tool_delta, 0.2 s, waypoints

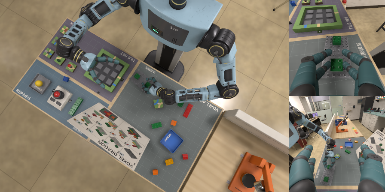R -169 749 220, 84 30 -45, -50 11 -86, 112, tips 19 -66 131, 19 66 131, -19 66 131, -19 -66 131. L 7 1064 247, -57 64 51, 66 -1 75, 22, tips 19 19 131, 19 -19 131, -19 -21 132, -19 21 132. Base. Camera 1115, -1 99 15, 100 1 0

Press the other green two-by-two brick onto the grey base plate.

R500500501500500500500 L497501500500500500501t500500500i500500500m500518494r500483494 B500500500
